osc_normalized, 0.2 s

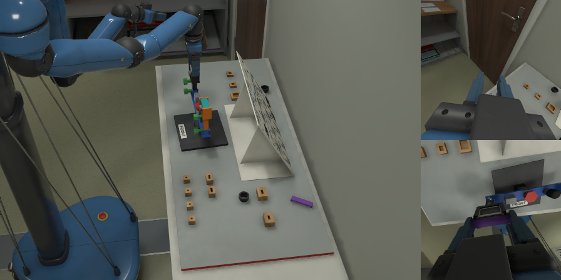R 529 229 232, 0 -1 -100, 5 -100 1, 73. L 422 531 285, 65 61 -45, 68 -73 0, 30. Base. Camera 378 -1317 1348, 10 71 -70, 99 -13 0

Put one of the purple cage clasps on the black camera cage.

[-0.003, 0.005, -0.047, 0.000, 0.000, 0.000, -0.31, 0.000, 0.000, 0.000, 0.000, 0.000, 0.000, 0.35, 0.000, 0.000, 0.000]
